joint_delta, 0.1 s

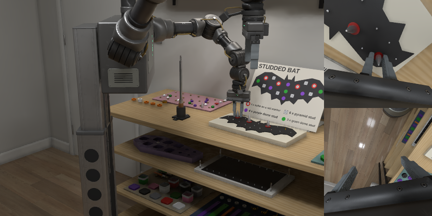R joints -27 142 34 98 -78 43 131, 477 -416 450, 0 0 -100, 0 100 0, 110. L joints 93 33 -128 91 -54 2 -138, 535 307 46, 0 0 -100, -96 27 0, 21. Torso joints 781. Base. Camera 287 -1647 679, -6 95 -29, 100 6 -2

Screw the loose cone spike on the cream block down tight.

L476514551494462483747500 B500500500
